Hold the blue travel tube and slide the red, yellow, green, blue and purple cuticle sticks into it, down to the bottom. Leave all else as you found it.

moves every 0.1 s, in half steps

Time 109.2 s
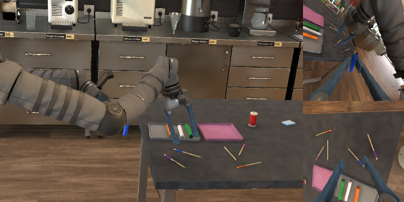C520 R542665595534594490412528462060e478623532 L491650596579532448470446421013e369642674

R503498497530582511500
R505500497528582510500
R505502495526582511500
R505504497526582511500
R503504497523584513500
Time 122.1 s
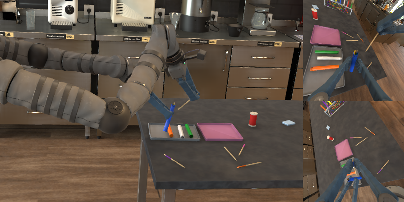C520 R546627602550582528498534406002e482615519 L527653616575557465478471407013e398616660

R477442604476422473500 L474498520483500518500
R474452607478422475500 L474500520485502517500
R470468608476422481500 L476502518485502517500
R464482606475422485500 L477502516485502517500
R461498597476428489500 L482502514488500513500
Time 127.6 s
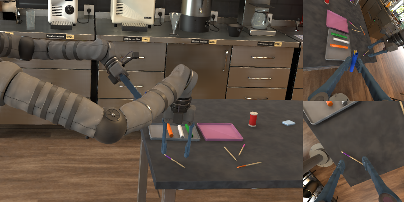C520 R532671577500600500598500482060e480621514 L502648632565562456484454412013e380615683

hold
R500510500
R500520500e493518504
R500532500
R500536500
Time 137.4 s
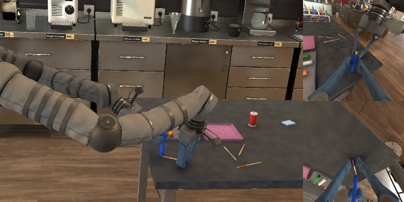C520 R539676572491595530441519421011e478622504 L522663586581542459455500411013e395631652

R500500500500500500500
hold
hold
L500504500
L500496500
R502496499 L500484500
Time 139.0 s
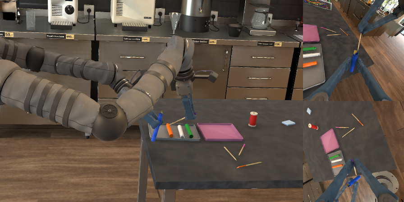C520 R542637585526591532498534406002e480613501 L516654595569553451458475413013e395620662

R475404603495434451500 L477496537482500526500
R470416608494430455500e509500563 L478498535484502527500
R463432612491428458500 L478500533484502527500
R454446614490428462500 L481502532485502525500
R449466602488434468500 L484504527486500521500
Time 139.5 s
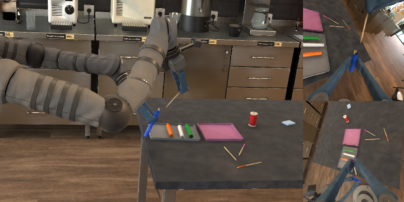C520 R535622606534584542549522416002e482612513 L512654602559559445463459417013e394617665

R445484586489444474500 L488504520489500516500
R452498561492460483500 L492504512
R460506539494474490500 L494502507
L497500503499500502500
R487504509
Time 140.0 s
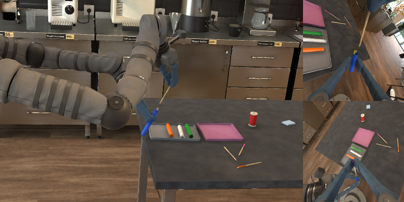C520 R527622616533583545569512429002e482613520 L510654604556560443466454418013e394617665

R495502503
hold
hold
R497506497502500499500
R495514496
R491522493
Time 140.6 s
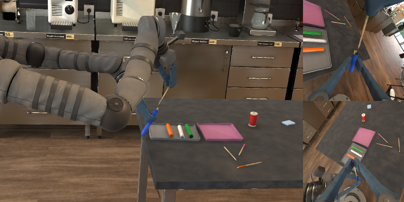C520 R526623616533582546570512429002e482614519 L510654604556560443466454418013e394617665

R488526490
R484530489
R480536488
R478540488
R477544485
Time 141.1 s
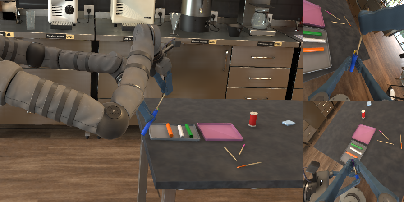C520 R523629614533582546570512429002e481618515 L511654604556560443466454418013e394617665

R476548483
R474552482e484536469
R474550482
R477542485500500500510
R484530491500500500509
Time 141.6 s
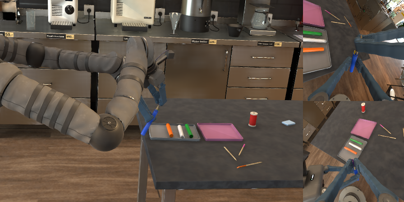C520 R518639610533582547569512429002e478624509 L511654604556560443466454418013e394617665

hold
hold
hold
hold
R501496498
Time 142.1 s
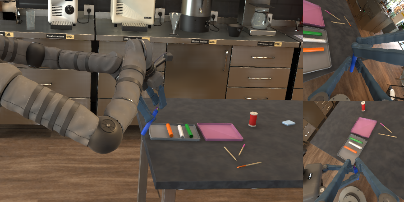C520 R517640610533582547569512429015e477625508 L511654604556560443466454418013e394617665

R502472499
R507444496
R509424496
R508420494
R505436495
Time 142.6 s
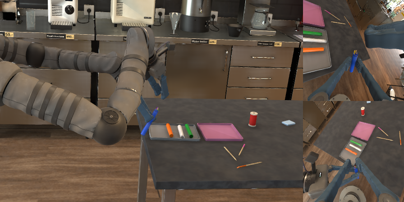C520 R519629609533582547569512429015e480619509 L511654604556560443466454418013e394617665

R503456497
hold
hold
hold
hold
hold
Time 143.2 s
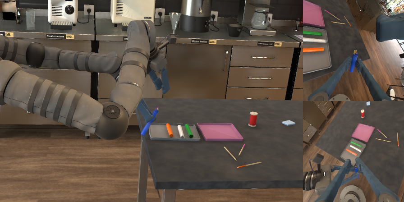C520 R519625609533582547569512429015e481616510 L511654604556560443466454418013e394617665

R506498493504508507514 L500500500501500496500
R512498487508518515500 L500500500505502491500
R520498481516532525500 L501500502508504486500
R522500479520540533500 L501500504512506480500
R525502478524550540500 L502498507513506477500
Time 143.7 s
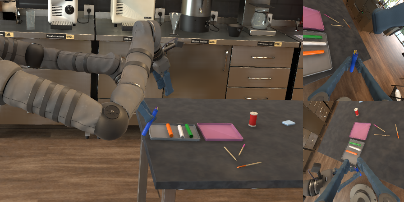C520 R522625606530582548555526420029e481615508 L511654605559558444461460417013e393618666

R526504480525556544500e498500485 L502498507516508473500
R525504484526560549500e499500489 L502498509516508471500
R524506490525562551500 L502498507519508470500
R521508493525562553500 L502498509519508470500
R518510497523562552500 L502496509519508470500
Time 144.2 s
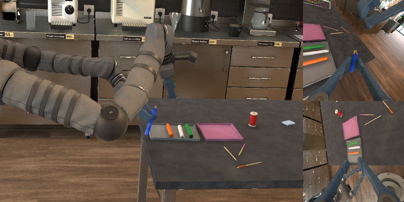C520 R526626604522583552507551414029e481615506 L511653606567552447450479416013e389622669

R517512499520562553500 L501496511519508470500
R516514500520562553500 L501496511519508470500
R513514504518562555500 L501498511518508472500
R513514506518562555500 L503498513520508472500
R510514507515562556500 L503496511520510472500
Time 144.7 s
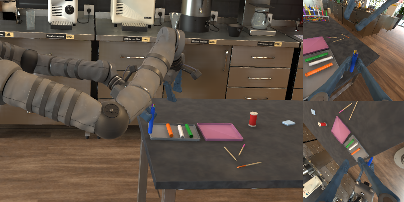C520 R529628604514583554453554430029e481613506 L511653608573545450443500418013e386626671

R512516508515562556500 L501496511520510472500
R510518509514562556500 L501498511520508472500
R509518511512562555500 L501498513521508470500
R506518514511562557500 L501498513523508471500
R506518514509562557500 L501496513523508471500
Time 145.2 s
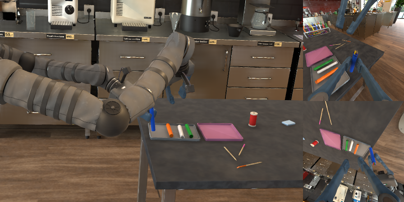C520 R531631606507582557416536459029e481612507 L512652610578539451441521422013e383629672

R506520516509562558500 L503496511522508473500
R506518516507562558500 L503496513522508473500
R504520516504560559500 L503496513522508473500
R503520518504560559500 L501498513522508473500
R501522519502560561500 L501498513524508473500
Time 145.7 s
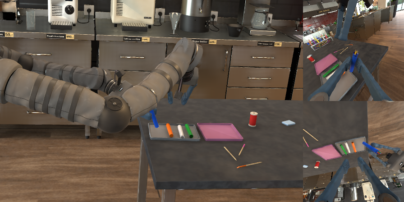C520 R532636610498580560400495503029e482611511 L512652613582531452443545431013e380632673

R501524519500560560500 L501498511524508473500
R498522520500560560500 L501496511524508473500
R498522520498560560500 L501496513524508473500
R496524522498558560500 L501496513526508474500
R495526524495558561500 L501496513526508474500
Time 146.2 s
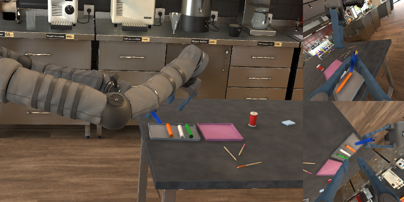C520 R532640614489578561419457541029e483611515 L512651615584524452449565444013e378633674

R494528523493558562500 L501498511526506472500
R494528523493558562500 L501498511526506472500
R489528526491558562500 L501498511526506472500
R486528527492556560500 L501496511528506473500
R482530526489548553500 L500496508528506475500
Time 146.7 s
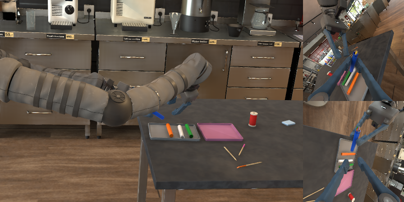C520 R530646618481575563464435567029e483611520 L512650617586518452460582460013e377636673

R480530526492538543500 L500498508525504476500
R480528521494524528500 L500498506520504481500
R481524517 L501500504514502485500
R487516511
R492510506499502502500
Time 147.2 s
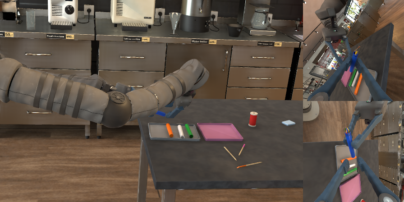C520 R526650622478574563484433573029e482612522 L512650618586514452469590470013e375641670

hold
hold
hold
R493504504
R488508507
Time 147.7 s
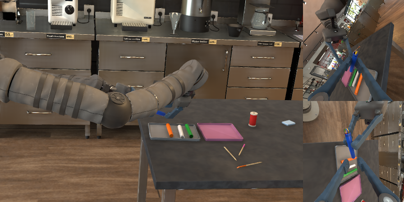C520 R526651623478574563484433573029e482613522 L512650618587514452469590471013e375641670

R483514510
R480518511
R480520511
R480518511
R485514510
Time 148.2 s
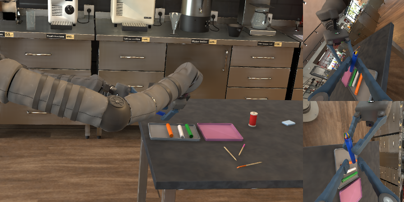C520 R522654625478574563484433573029e482615521 L512650618587514452469590471013e375641670

R488512507
R492508506
hold
hold
hold
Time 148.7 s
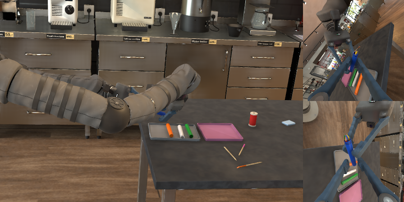C520 R521656626478574563484433573029e481616521 L512650618587514452469590471013e375641670

R500500500501500498471
hold
hold
hold
hold
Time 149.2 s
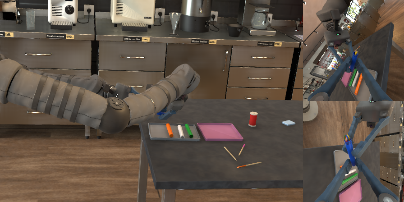C520 R521656626479574563484433573014e481616521 L512650618587514452469590471013e375641670

hold
hold
hold
hold
hold
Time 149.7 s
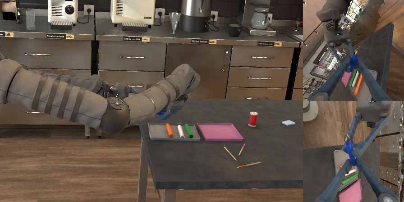C520 R521656626479574563484433573014e481616521 L512650618587514452469590471013e375641670

L500498500500500500515
hold
hold
L500500500
hold
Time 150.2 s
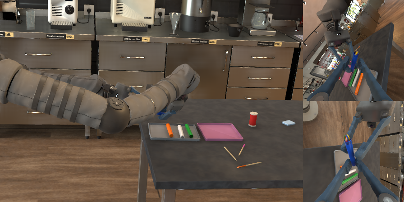C520 R521656626479574563484433573014e481616521 L512650618587514452469590471028e375641670

hold
L497500503
L490500512
L480502526
L471502538e470504527
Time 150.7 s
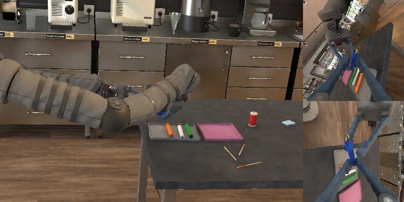C520 R521656626479574563484433573014e481616520 L511650620587514452469590471028e374642671

R498498501498496499500 L466502547e462504531
R497496503497488495500 L465498551
R495496509496476491500 L462496560503498503531
R496496515495460482500 L457490573510496507500
R492500523492448475500 L449486592519490514500
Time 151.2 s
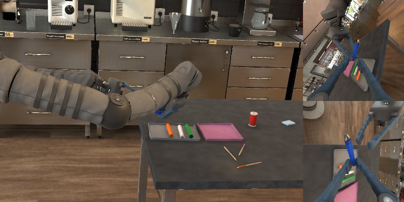C520 R520655627475577559470436571014e482615525 L503650632587517454468591473028e366640679

R492502529491438466500 L443482609530486521500
R491504533492432460500 L437480623538482527500
R492506535496430455500 L434478633543480531500
R492510537499430452500 L432476639546478536500
R491516539502432449500 L432474641548478536500
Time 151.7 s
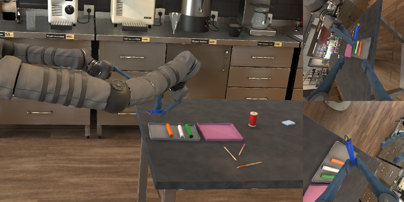C520 R518656633474586544427453548014e480610541 L491646656586543472453588491059e355623695

R493520542507434446500 L432474641549478541500
R492524543511436445500 L432474641550478543500
R492530543516440444500 L433474637553480548500
R495536542520442443500 L434474633554480550500
R494542538521448448500 L438476620552482552500
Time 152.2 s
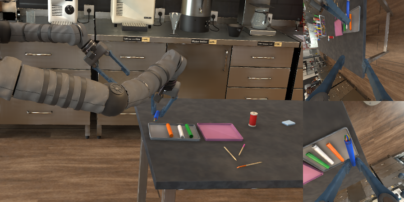C520 R517661641487589543403480513014e478614545 L479641680574568500433573509059e351604702

R495546532521458456500 L447480601546484550500
R497546524515470467500 L461484574538488544500
R498544516 L474490547530492535500
R499540510 L485494525520494524500
R498538506 L493498510
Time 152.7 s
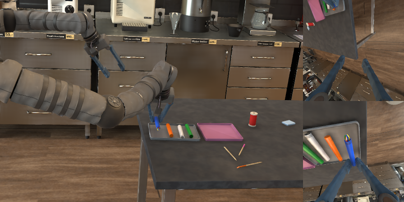C520 R516670646496587550400501491014e476622542 L471638695552582524415548519059e357591701

R499536502 L497500503506498508500
R500530500
R500524500
R501518498 L500500500
R500512500
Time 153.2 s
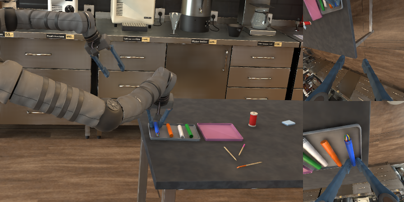C520 R516676646496587550400501491014e475625542 L471638695550583526413546519059e358590701

R500508500
hold
hold
R500500500
hold
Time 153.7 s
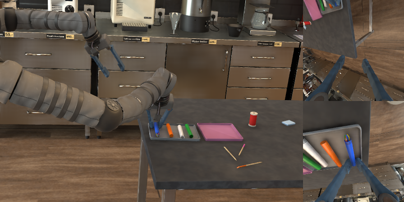C520 R516676646496587550400501491014e475625542 L471638695550583526413546519059e358590701

hold
hold
R500500500500500500510
hold
hold
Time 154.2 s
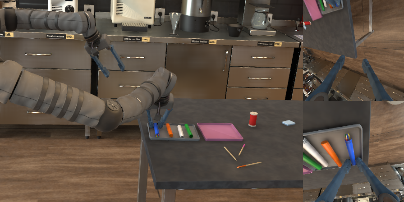C520 R516675646496587550400501491023e475625542 L471638695550583526413546519059e358590701

hold
hold
R501494498
R499484496
R501462490
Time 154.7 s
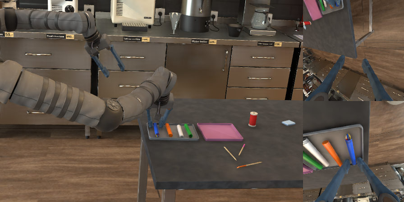C520 R516674645496587550400501491024e475625542 L471638695550583526413546519059e358590701

R500438485502500501536
R495412474
R485394463
R472386451
R462392444
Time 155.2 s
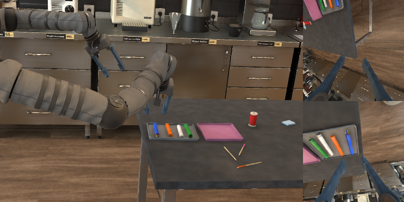C520 R515659640497586551400501492050e479620535 L471638695550583526413546519059e358590701

R457414445
R461436452
R470462467
hold
hold
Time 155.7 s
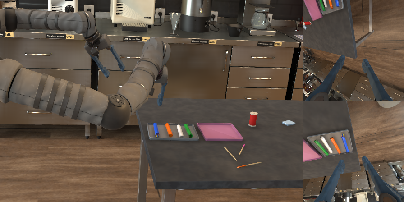C520 R508646632497586550400501492060e481615525 L471638695550583526413546519059e358590701

hold
hold
hold
hold
hold
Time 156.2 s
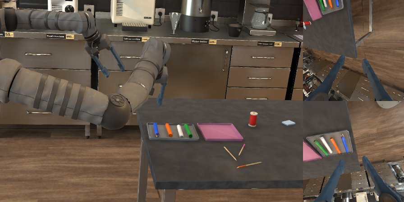C520 R508646632496586550400501491060e481615525 L471638695550583526413546519059e358590701

hold
hold
hold
hold
hold
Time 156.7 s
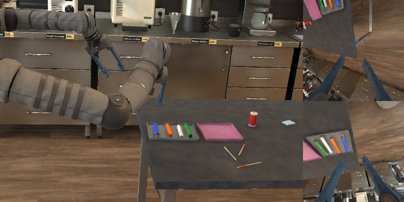C520 R508646632496586550400501491060e481615525 L471638695550583526413546519059e358590701

hold
hold
hold
hold
hold
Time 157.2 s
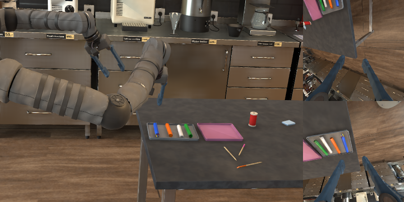C520 R508646632496586550400501491060e481615525 L471638695550583526413546519059e358590701

done
